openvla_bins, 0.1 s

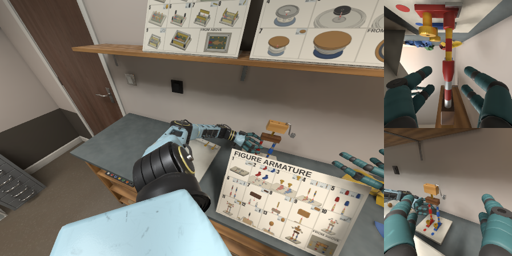R 513 93 387, -10 -55 83, 100 -6 8, 112, tips 19 -66 131, 19 66 131, -19 66 131, -19 -66 131. L 365 94 702, 92 34 -17, 35 -58 73, 54, tips 19 35 131, 19 -35 131, -19 -33 130, -19 33 131. Base. Head 72 38. Camera 652, 0 -78 -62

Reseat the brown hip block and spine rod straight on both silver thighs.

128 128 128 128 128 128 255 128 128 128 128 128 128 128 128 128 128 128 128 129 128 128 128 128 128 121 128 128 128 128 128 128 128 128 128 128 128 128 128 128 128 128 128
